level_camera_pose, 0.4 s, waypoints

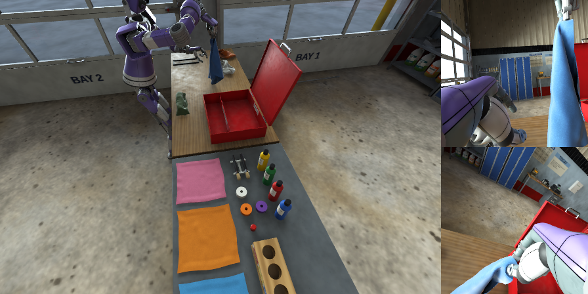R -62 476 1391, 0 100 0, 97 0 -23, 0, tips 16 42 123, 18 53 124, 6 45 63, -10 43 56. L -147 692 1536, 61 68 -41, -79 53 -31, 21, tips 15 -22 125, 15 -72 126, 6 -43 74, -10 -40 66. Base. Camera 1734, -1 76 64, 100 2 0
R484619598500600500597500477000t500500500i500500500m500500500r500500500 L463673634561568459421553469021t500500500i500500500m500500500r500500500 B500500500

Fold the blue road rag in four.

R485619599500600500594500465000t501515494i501485493 L463673630563561451422545456019t500499500i500502500
